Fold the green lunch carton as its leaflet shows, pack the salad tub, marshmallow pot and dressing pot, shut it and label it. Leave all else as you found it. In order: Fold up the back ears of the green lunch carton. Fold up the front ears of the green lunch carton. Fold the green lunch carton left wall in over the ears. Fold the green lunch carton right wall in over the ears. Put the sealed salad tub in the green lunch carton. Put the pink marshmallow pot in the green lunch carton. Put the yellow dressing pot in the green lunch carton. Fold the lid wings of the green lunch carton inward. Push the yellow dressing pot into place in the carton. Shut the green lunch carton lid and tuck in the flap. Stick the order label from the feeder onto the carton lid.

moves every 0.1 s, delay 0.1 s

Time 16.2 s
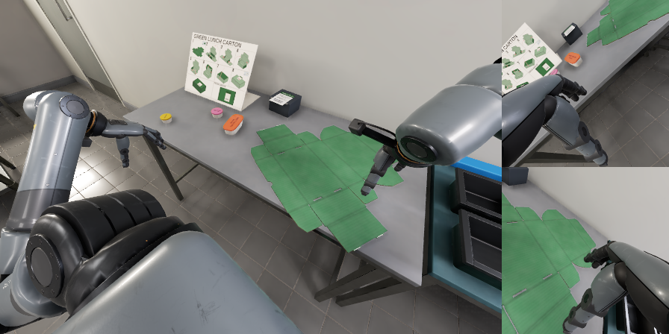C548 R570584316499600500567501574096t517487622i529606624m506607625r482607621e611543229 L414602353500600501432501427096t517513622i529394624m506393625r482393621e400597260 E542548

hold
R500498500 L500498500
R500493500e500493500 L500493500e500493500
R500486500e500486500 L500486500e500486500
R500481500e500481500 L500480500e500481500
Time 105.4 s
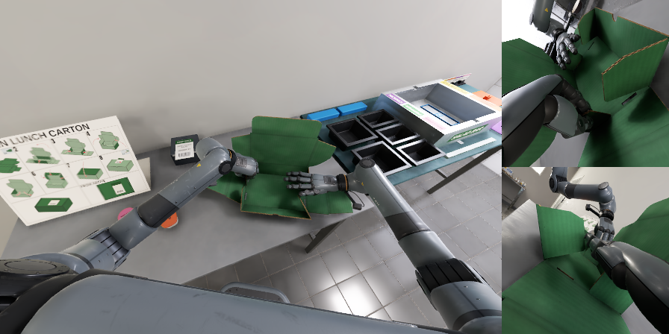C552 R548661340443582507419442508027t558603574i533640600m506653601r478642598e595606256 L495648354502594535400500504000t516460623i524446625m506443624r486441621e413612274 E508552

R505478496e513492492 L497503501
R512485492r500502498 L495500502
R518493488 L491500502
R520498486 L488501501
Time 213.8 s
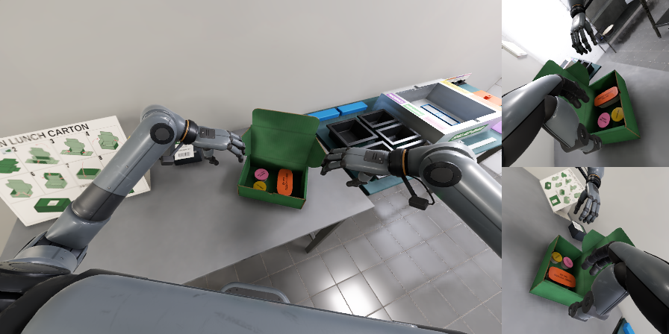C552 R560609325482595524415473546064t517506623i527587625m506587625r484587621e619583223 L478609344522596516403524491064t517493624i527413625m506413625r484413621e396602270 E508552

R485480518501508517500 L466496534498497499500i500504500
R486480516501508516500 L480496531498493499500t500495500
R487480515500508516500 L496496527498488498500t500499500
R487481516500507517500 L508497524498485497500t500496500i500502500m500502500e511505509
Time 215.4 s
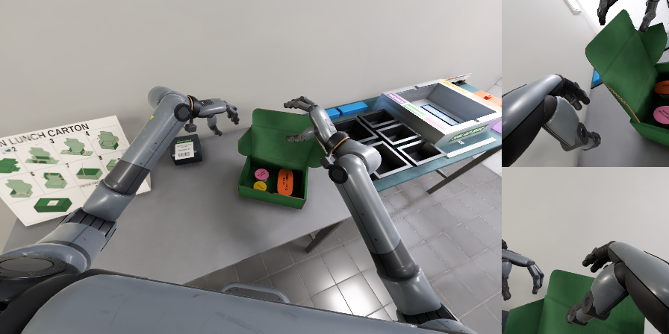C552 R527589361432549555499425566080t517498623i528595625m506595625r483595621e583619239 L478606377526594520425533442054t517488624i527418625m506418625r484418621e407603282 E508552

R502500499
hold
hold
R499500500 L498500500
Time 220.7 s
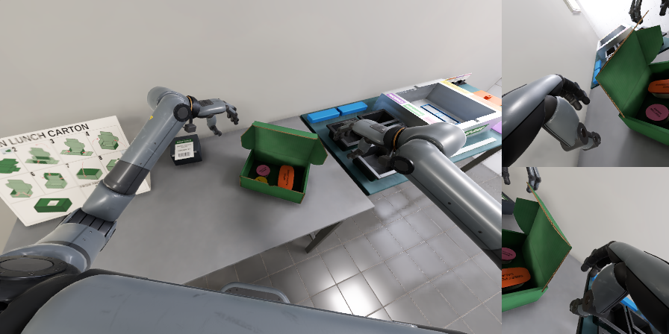C552 R573606353487595530465467588054t517512624i527582624m506582624r484582621e618585234 L477606377526594521425533442054t517488624i527418625m506418625r484418621e406603282 E508552

R500500503
hold
hold
hold
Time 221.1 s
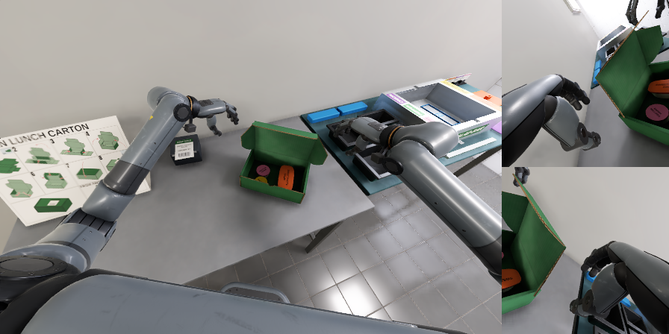C552 R573606355489594532469466589054t517512624i527582624m506582624r484582621e617588236 L477605377526594521425533442054t517488624i527418625m506418625r484418621e406603282 E508552

hold
R500500500
R501500500
hold
hold
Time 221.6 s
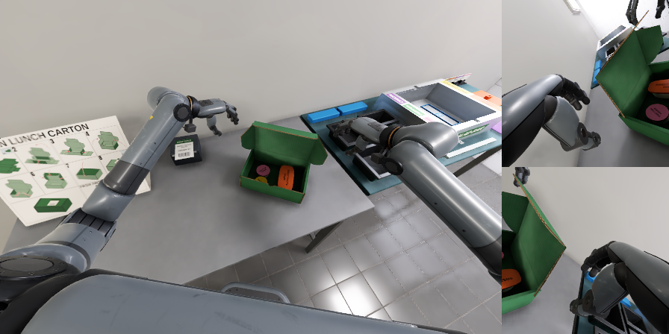C552 R573606355489594532469466589054t517512624i527582624m506582624r484582621e617588236 L477606377526594520425533442054t517488624i527418625m506418625r484418621e406603282 E508552

hold
L499509489499508500500
L498518477499515501500
L496521473500518501500
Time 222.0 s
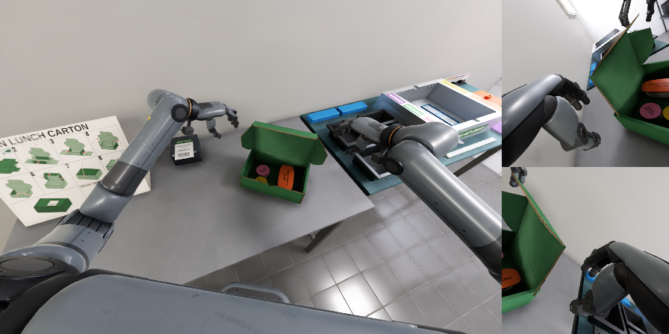C552 R573606355489594532469466589054t517512624i527582624m506582624r484582621e617588236 L477608374527595518421533448054t517488624i527418625m506418625r484418621e405603281 E508552

L497521473499519501500
L497521473499518501500
L499521474499518501500
L506519476499516501500
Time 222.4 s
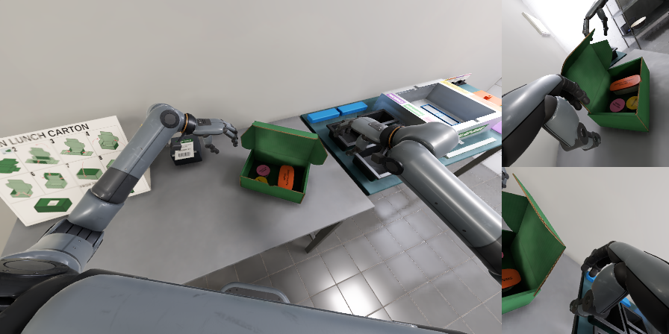C552 R573606355489594532469466589054t517512624i527582624m506582624r484582621e617588236 L476618362529595510409531472054t517488624i527418625m506418625r484418621e402603276 E508552

L516517480499513500500
L531515486499509499500
L543513490499506498500
L548511492499504498500
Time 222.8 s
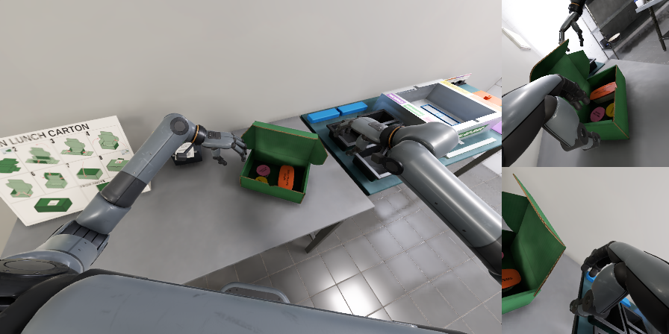C552 R574606355489594532469466589054t517512624i527582624m506582624r484582621e617588236 L486625354531595503406531488054t517488624i527418625m506418625r484418621e404605276 E508552

L549511493499504498500
L548512493500504498500
L545514494500503498500
L535521498
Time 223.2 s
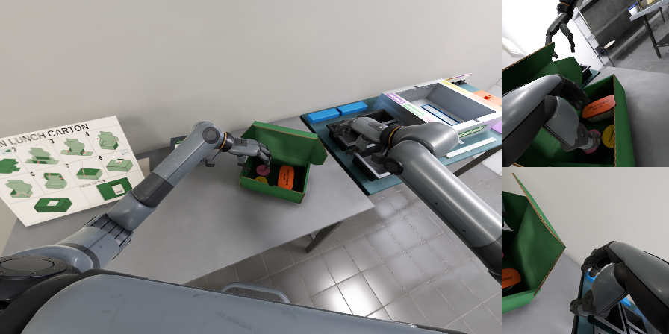C552 R573606355489594532469466589054t517512624i527582624m506582624r484582621e617588236 L507630350534594500406533493054t517488624i527418625m506418625r484418621e414609281 E508552

L524528503
L513529503
L505525502
L500521500
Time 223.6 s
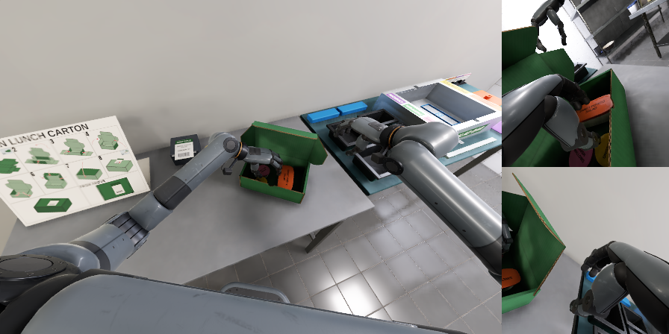C552 R573606355489594532469466589054t517512624i527582624m506582624r484582621e617588236 L516642351534594500406534494054t517488624i527418625m506418625r484418621e422611283 E508552

L499516500
L500509499
hold
hold
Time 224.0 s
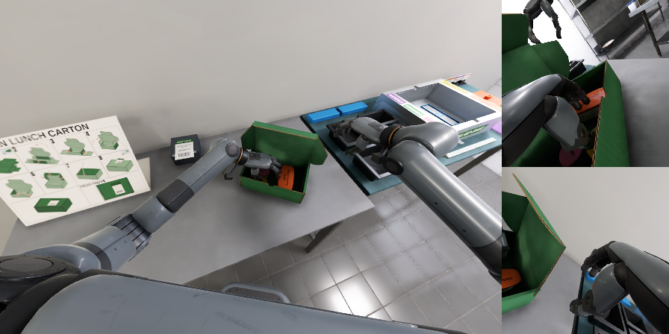C552 R573606355489594532469466589054t517512624i527582624m506582624r484582621e617588236 L516647351534594500406534494053t517488624i527418625m506418625r484418621e423612282 E508552

L500501500
hold
Lt500501500
L500500500
L501500503
L502500506
L502500507t500502500
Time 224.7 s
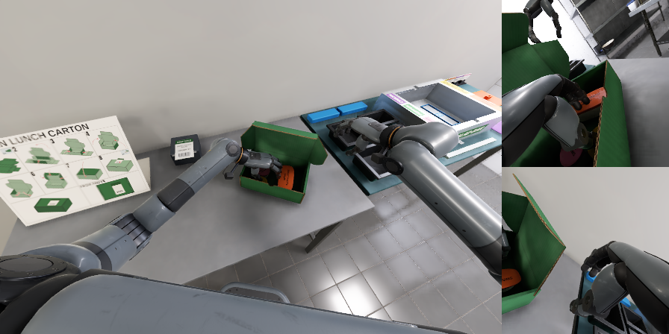C552 R573606355489594532469466589054t517512624i527582624m506582624r484582621e617588236 L517647352534594500406534494054t517488624i527418625m506418625r484418621e423612282 E508552

L502500507
L502500507
L502501506t500501500
L501501504
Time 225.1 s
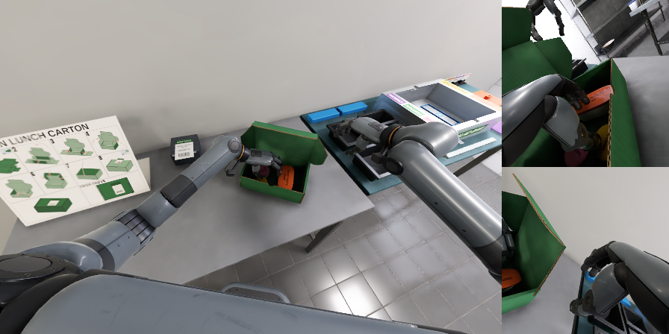C552 R573606355489594532469466589054t517512624i527582624m506582624r484582621e617588236 L518647355534594500406534494055t517489624i527418625m506418625r484418621e425611285 E508552

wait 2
Lt499500500
L500500499t499504500i500497500m500497500r500497500
L498496497500501500500t499510500i501492500m500491500r499491500
L495492495501502502500t499512500i501492500
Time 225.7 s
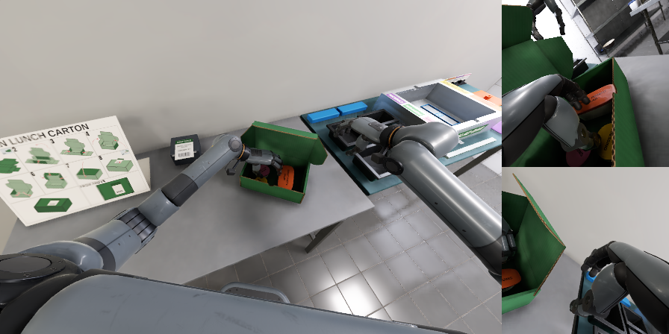C552 R573606355489594532469466589054t517512624i527582624m506582624r484582621e617588236 L518647355534594500406534494055t517489624i527417625m506417625r484417621e426611285 E508552

L492495494502505506500t500507500
L490500494503509510500t500501500
L490502495503510512500
L490503495503510512500
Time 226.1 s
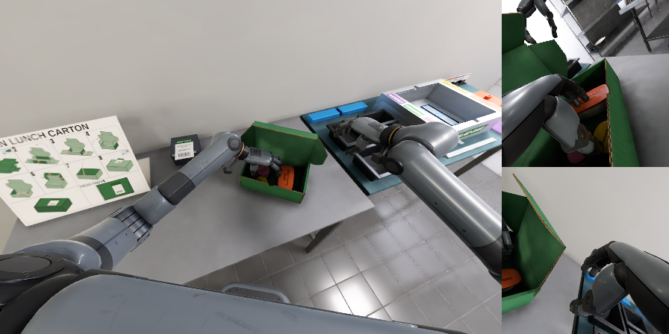C552 R574606355489594532469466589054t517512624i527582624m506582624r484582621e617588236 L514646353526597501403526502073t516499624i528410625m506409625r483409621e423609287 E508552

L490504494504510512500
L490503495504509511500
L493502497502506507500
L498500499
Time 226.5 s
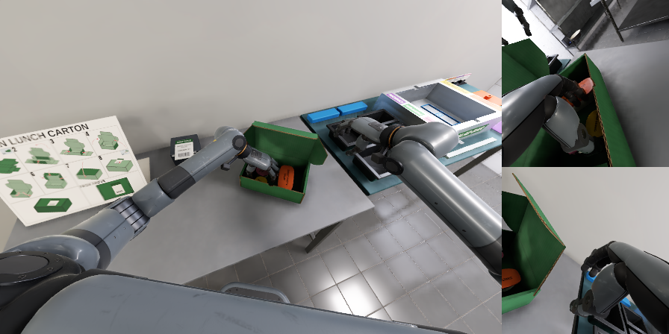C552 R573606355489594532469466589054t517512624i527582624m506582624r484582621e617588236 L509648351509600504402508517072t517498624i528410625m506409625r483409621e422605291 E508552

hold
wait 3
L501500499
hold
hold
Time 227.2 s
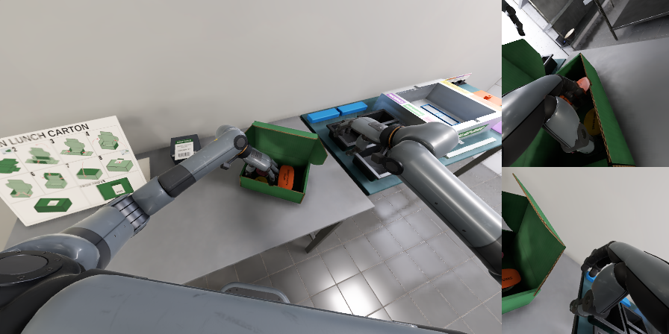C552 R573606355489594532469466589054t517512624i527582624m506582624r484582621e617588236 L509648351506600504402505519072t517498624i528410625m506409625r483409621e422605291 E508552

hold
L500508500t500495500i500505500m500506500r500505500
L500516500t500490500i499510500m500511500r501510500
L500519499t500489500i499511500m500512500r501511500
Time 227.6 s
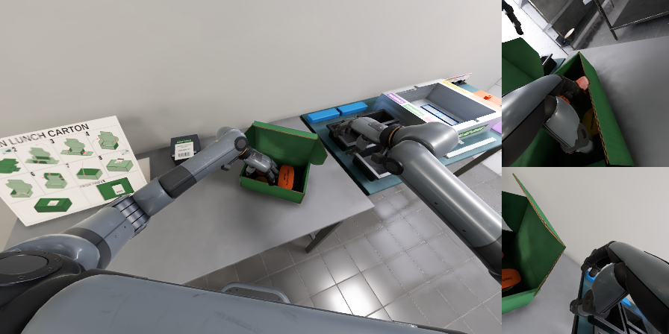C552 R573606355489594532469466589054t517512624i527582624m506582624r484582621e617588236 L509650351506600504402506519068t517496624i527412625m506412625r484411621e422605291 E508552

L500517499t500489500i499511500m500512500r501511500
L500510500t500490500i499512500m500512500r501512500
L500503500t500491500i499507500m500505500r501511500
Lt500499500i499506500m500501500r500506500
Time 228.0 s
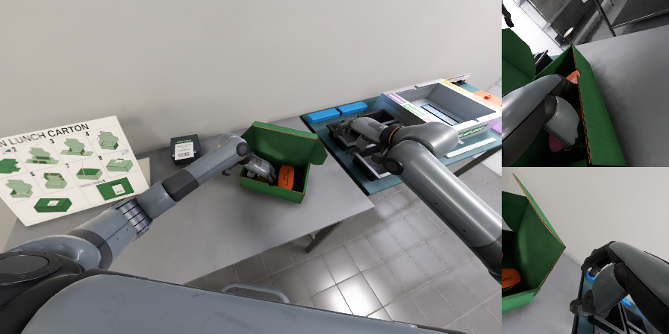C552 R573606355489594532469466589054t517512624i527582624m506582624r484582621e617588236 L509656350506600504402506519042t517484624i526426625m506426625r485426621e423606290 E508552

Lt501498499i500502499m500500499r500504500
Lt501495499i500504499m500503499
Lt501489499i500505499
Lt501490499
